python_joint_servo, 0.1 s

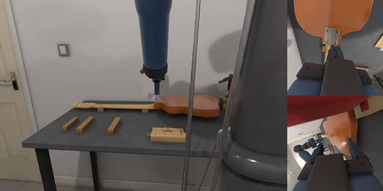R joints 17 19 75 60 -89 5, 596 -173 153, 30 82 -50, -18 -47 -87, 81. L joints 0 29 74 0 -103 -91, 609 216 129, 0 0 -100, -100 1 0, 8. Torso joints 800. Base. Camera -389 195 391, 96 10 -27, 10 -100 -2
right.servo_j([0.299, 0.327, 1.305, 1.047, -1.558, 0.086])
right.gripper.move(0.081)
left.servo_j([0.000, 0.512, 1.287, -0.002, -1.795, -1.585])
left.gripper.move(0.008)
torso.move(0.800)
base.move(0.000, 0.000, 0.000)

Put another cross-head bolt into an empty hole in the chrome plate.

left.servo_j([0.002, 0.512, 1.278, -0.002, -1.786, -1.587])
left.gripper.move(0.000)
